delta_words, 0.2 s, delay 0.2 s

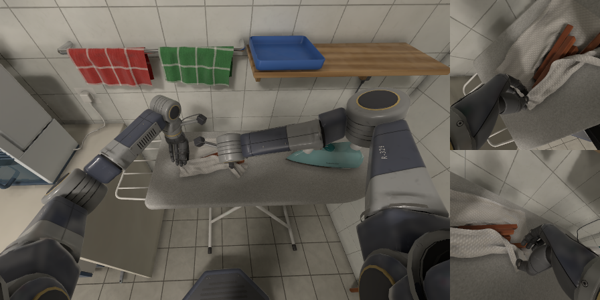R 34 550 405, 0 100 0, 31 0 95, 33, tips 15 23 124, 21 71 125, 4 71 125, -12 71 122, -28 73 110. L -156 561 402, 4 81 -59, 5 -59 -81, 0, tips 16 -56 120, 21 -68 125, 5 -40 122, -13 -53 122, -28 -55 109. Base. Camera 1493, 0 77 64, 100 0 0

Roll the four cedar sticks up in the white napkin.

R right 0 open 1t500500500i500500500m500500500r500500500l500499500 L up 5 near 23 tipnear 2t502485491i499512497m500501499r500500500l500500500 B500500500
